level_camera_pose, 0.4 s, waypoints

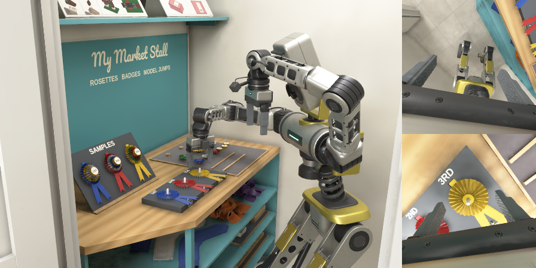R -6 603 1668, -4 100 6, 85 0 53, 90. L 176 342 1289, 0 100 0, -24 0 97, 110. Base. Camera 1533, 0 27 96, 100 0 0
R499651667496600506585500553090 L544585572500600500476500597110 B500500500

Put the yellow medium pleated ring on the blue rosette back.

R498645688497600505585500553090
